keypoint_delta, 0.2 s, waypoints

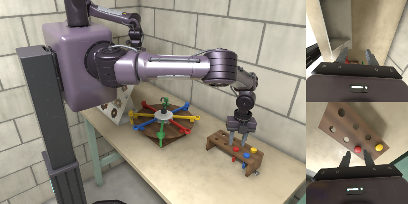R 359 622 779, -1 100 0, 99 1 -13, 40. L -102 473 1325, 0 100 0, 83 0 56, 56. Base. Camera 743, 0 47 88, 100 1 0

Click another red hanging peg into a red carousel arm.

R502521499502501500502500500 L499500500501499500501500500 B500500500
